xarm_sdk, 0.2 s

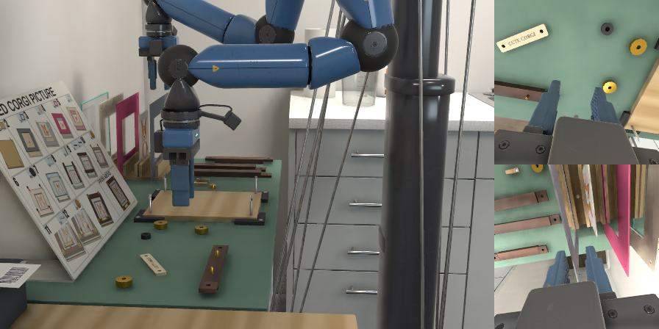R 469 -345 219, 0 1 -100, 100 0 0, 25. L 315 231 93, -1 1 -100, 0 -100 -1, 42. Base. Camera 122 1352 418, 7 -97 -23, -100 -7 0
right.set_servo_cartesian([468.6, -344.8, 218.7, -179.9, -0.7, 90.0])
right.set_gripper_position(225)
left.set_servo_cartesian([315.1, 230.8, 93.3, -179.3, 0.5, 0.0])
left.set_gripper_position(384)
base.move(0.0, 0.0, 0.0)

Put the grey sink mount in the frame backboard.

right.set_servo_cartesian([461.8, -333.7, 226.3, -180.4, 0.1, 90.0])
left.set_servo_cartesian([309.1, 240.1, 92.7, -180.0, 0.0, 0.0])
base.move(-1.1, 1.7, 0.0)
